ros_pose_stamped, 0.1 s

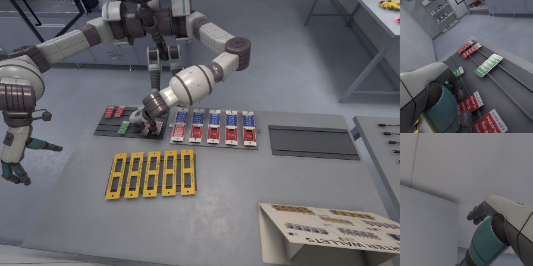R 948 -356 160, 0 0 -100, 86 -51 0, 119, tips 21 -14 152, 30 130 154, 6 130 155. L 721 -36 15, 0 0 -100, 28 96 0, 15, tips 24 -33 133, 26 -82 135, 9 -55 83. Base. Camera 1284 214 761, -57 2 -82, 8 100 -3
right_pose: {position: {x: 0.9482, y: -0.3563, z: 0.1597}, orientation: {x: -0.868, y: -0.497, z: 0.002, w: 0.001}}
right_gripper: {position: 0.1190}
right_thumb: {thumb_x: 0.0213, thumb_y: -0.0137, thumb_z: 0.1519}
right_index: {index_x: 0.0299, index_y: 0.1296, index_z: 0.1536}
right_middle: {middle_x: 0.0057, middle_y: 0.1303, middle_z: 0.1545}
left_pose: {position: {x: 0.7214, y: -0.0358, z: 0.0147}, orientation: {x: -0.143, y: -0.990, z: -0.001, w: 0.000}}
left_gripper: {position: 0.0145}
left_thumb: {thumb_x: 0.0242, thumb_y: -0.0334, thumb_z: 0.1329}
left_index: {index_x: 0.0257, index_y: -0.0820, index_z: 0.1349}
left_middle: {middle_x: 0.0087, middle_y: -0.0546, middle_z: 0.0832}
base: {forward: 0.0000, left: 0.0000, turn_left: 0.000}

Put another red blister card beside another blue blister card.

right_pose: {position: {x: 0.9481, y: -0.3563, z: 0.1596}, orientation: {x: -0.868, y: -0.497, z: 0.002, w: 0.001}}
right_thumb: {thumb_x: 0.0212, thumb_y: -0.0135, thumb_z: 0.1519}
right_index: {index_x: 0.0300, index_y: 0.1295, index_z: 0.1536}
right_middle: {middle_x: 0.0057, middle_y: 0.1302, middle_z: 0.1545}
left_pose: {position: {x: 0.7224, y: -0.0320, z: 0.0356}, orientation: {x: -0.141, y: -0.990, z: 0.000, w: -0.001}}
left_gripper: {position: 0.0111}
left_thumb: {thumb_x: 0.0240, thumb_y: -0.0353, thumb_z: 0.1319}
left_index: {index_x: 0.0258, index_y: -0.0789, index_z: 0.1341}
left_middle: {middle_x: 0.0087, middle_y: -0.0551, middle_z: 0.0815}
base: {forward: 0.0000, left: 0.0002, turn_left: 0.000}
